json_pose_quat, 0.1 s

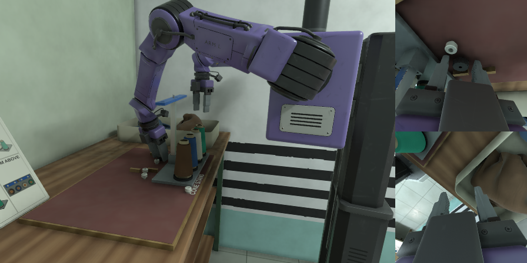R 454 -239 186, 0 0 -100, 91 -41 0, 50. L 520 -5 34, -12 -32 -94, 94 -34 -1, 46. Base. Camera 62 762 341, 37 -90 -23, -92 -38 3
{"right": {"position": [0.454, -0.239, 0.186], "rotation": [0.002, -0.839, -0.544, -0.001], "gripper": 0.050}, "left": {"position": [0.520, -0.005, 0.034], "rotation": [0.097, 0.805, 0.567, -0.146], "gripper": 0.046}, "base": [0.000, 0.000, 0.000]}

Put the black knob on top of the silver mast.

{"left": {"position": [0.520, -0.006, 0.032], "rotation": [0.097, 0.805, 0.567, -0.145]}}
